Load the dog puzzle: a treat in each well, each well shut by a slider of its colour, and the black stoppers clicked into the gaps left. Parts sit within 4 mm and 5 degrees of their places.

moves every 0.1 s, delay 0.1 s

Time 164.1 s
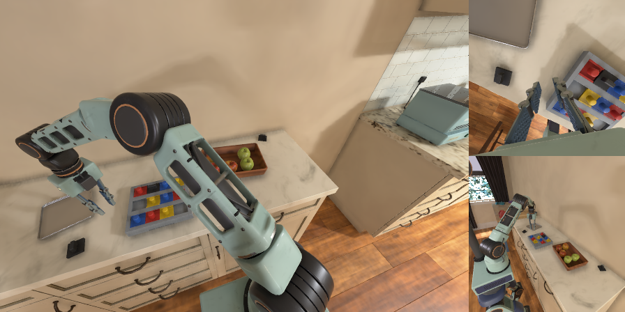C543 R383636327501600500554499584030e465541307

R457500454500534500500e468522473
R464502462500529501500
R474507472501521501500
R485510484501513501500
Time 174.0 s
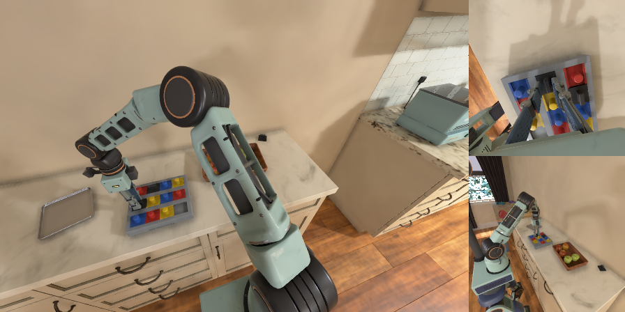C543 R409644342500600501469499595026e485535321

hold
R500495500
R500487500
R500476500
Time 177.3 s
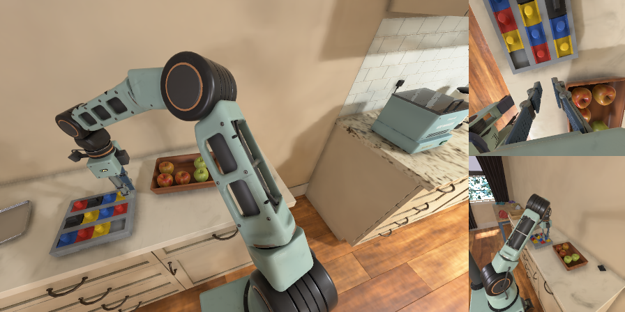C543 R409627342500600501469499595026e489529317

B500488500
B500493500
hold
hold
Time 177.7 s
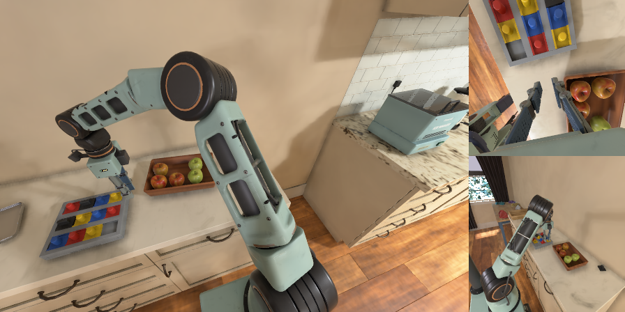C543 R409627342500600501469499595026e488529316

R507500509500501500504
R516501520500503501500
R526501534501505502500
R534501544501507502500
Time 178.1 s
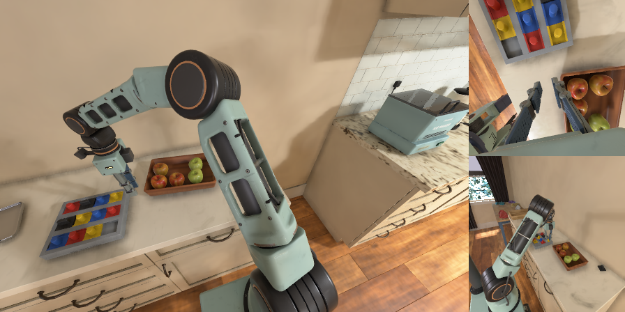C543 R414627347499600501472499596026e493528318

R540501550501507502500
R541501552501507502500
R541501552501508502500
R541502552501508503500
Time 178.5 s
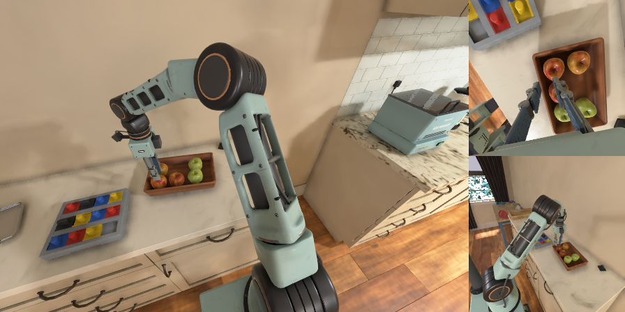C543 R431628369496600503482497598030e504527323

R541502552501507502500
R541501551502507502500
R540501552502508502500
R541501552502508502500
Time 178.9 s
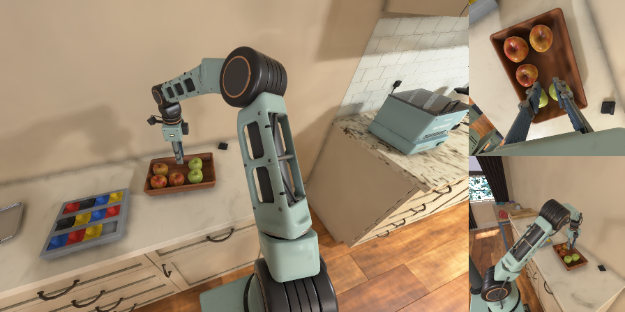C543 R447628389493600505492495600030e511530328

R541502552502508502500e518517518
R541502552502508502500e517520519
R540503551502508502500e514522519
R541505552503508501500
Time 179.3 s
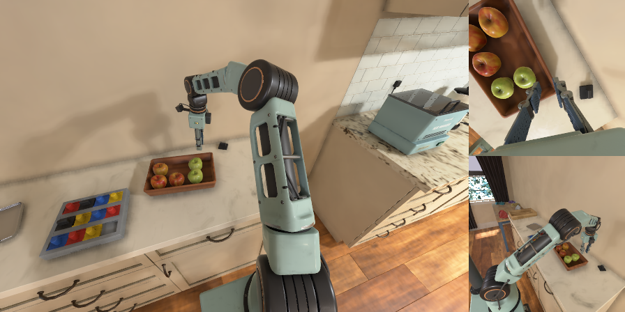C543 R467629414490599508506493600030e520540338

R538511548503507501500
R535517544502506501500
R526520534502505501500
R516520522502503501500
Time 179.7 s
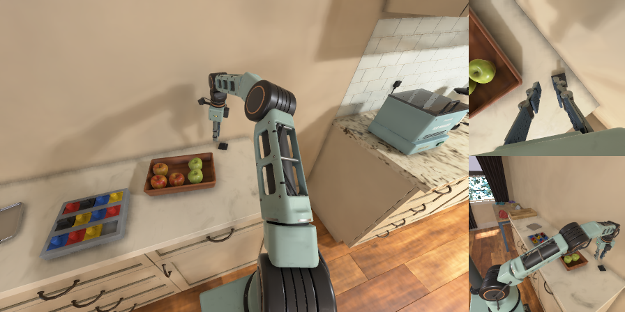C543 R482633432489599510515491598030e522551345

R507515510
R502510503501501500500
R500505501
hold
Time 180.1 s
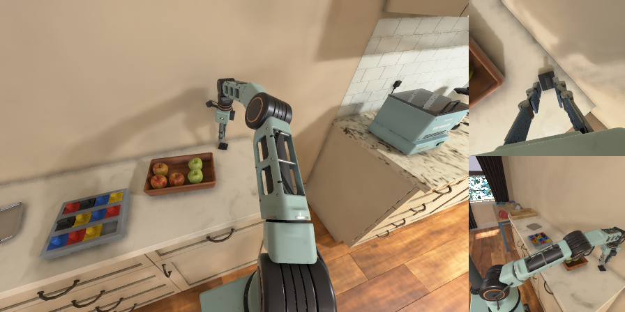C543 R486640438489599512518490598030e523557348

hold
hold
R503509500500499500493
R506518501
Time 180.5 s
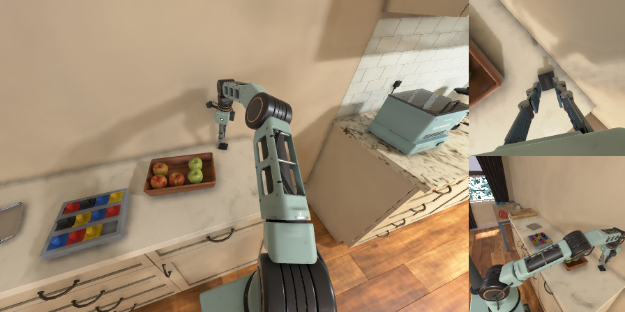C543 R486641438489599513518490598030e523557348

R505523502
R500520502
R498514501501500499500
R498506501
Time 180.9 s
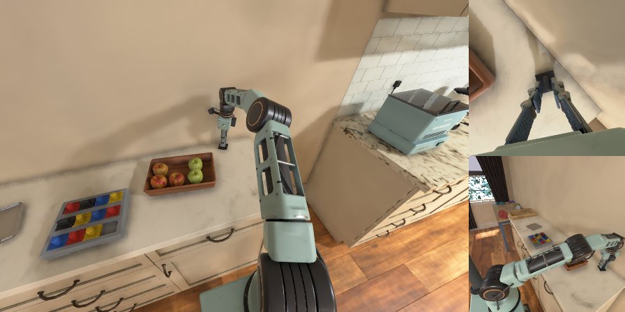C543 R487650439489599512517490598023e523561349

R499501500500500500500
R500501500500500500477
hold
hold
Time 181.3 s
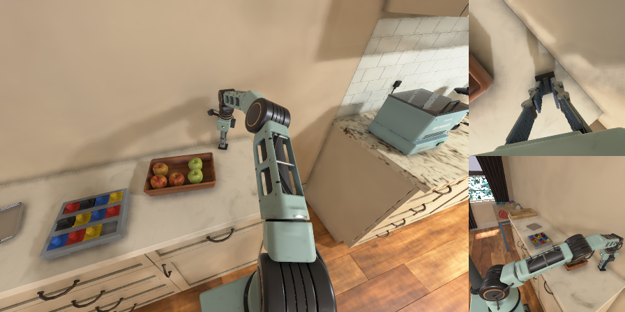C543 R487651439489599513517489598016e523561349

hold
hold
hold
R500498500
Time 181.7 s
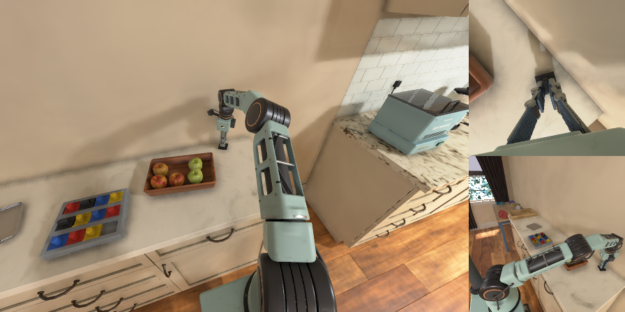C543 R487651439489599513517489598011e523561349

R500489499
R497476496
R488464485500498500500
R478458473499496500500
